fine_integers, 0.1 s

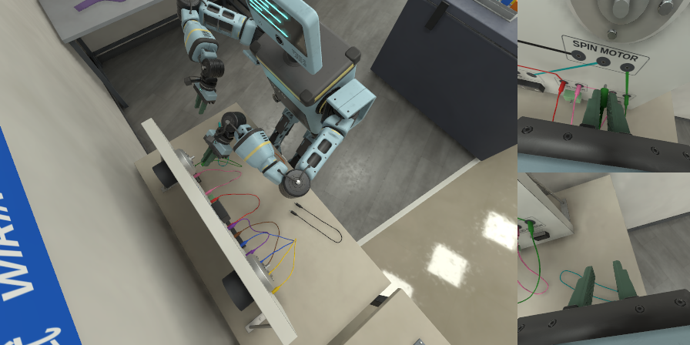R 444 -214 243, 52 -4 -85, -6 -100 1, 30. L 565 50 280, 75 0 -66, 0 -100 0, 12. Base. Camera 624 494 1133, -22 -30 -93, -80 60 -1
44361,-21421,24288,30002,-895,8505,2961,56495,4970,28035,-28659,20,-12855,1159,0,0,0

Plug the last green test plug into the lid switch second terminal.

42159,-26201,24896,30226,-1139,7324,2961,57122,2993,28078,-28660,21,-12878,13,-2,4,2
